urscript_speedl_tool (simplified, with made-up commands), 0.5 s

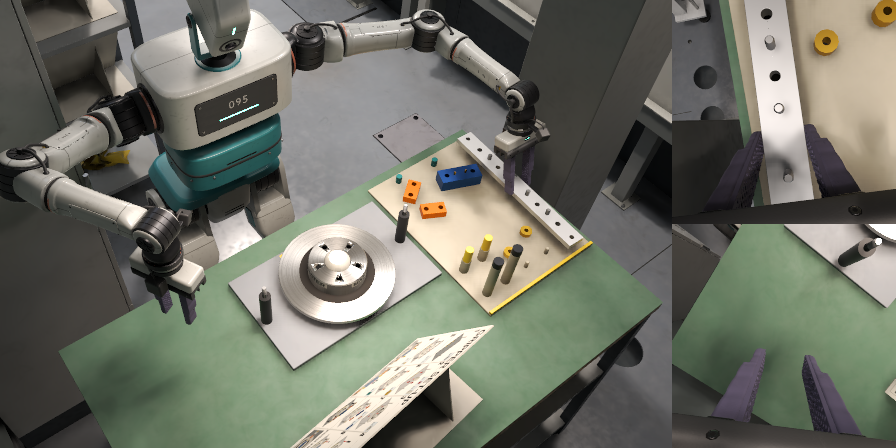R -265 1201 706, 0 100 0, 90 0 -44, 44. L 514 1367 1196, 15 96 -22, -83 0 -56, 48. Base. Camera 1414, 3 79 61, 100 -3 0

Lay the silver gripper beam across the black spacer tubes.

right: speedl(in_tool([0.000, 0.000, 0.000, 0.00, 0.00, 0.00]), a=5)
right: rq_move(168)
left: speedl(in_tool([0.051, 0.098, -0.190, -0.19, 0.00, 0.61]), a=5)
left: rq_move(180)
set_base([0.000, 0.000, 0.000])
